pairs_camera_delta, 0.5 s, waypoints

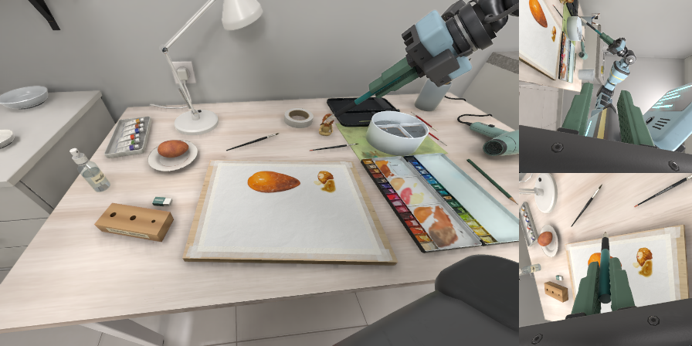R 241 -171 422, -53 31 79, 84 33 44, 11. L -301 68 109, 81 -38 46, 17 -60 -79, 29. Base. Head -21 45. Camera 437, 0 -71 -71

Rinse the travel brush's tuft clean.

R: position x=-90 y=+49 z=-50 rotation rx=+0.1 ry=-21.2 rz=+5.4 grip=-11 | L: position x=+1 y=+0 z=+0 rotation rx=+0.0 ry=-0.6 rz=+0.1 | base forward=+0 left=+0 turn_left=+0.0
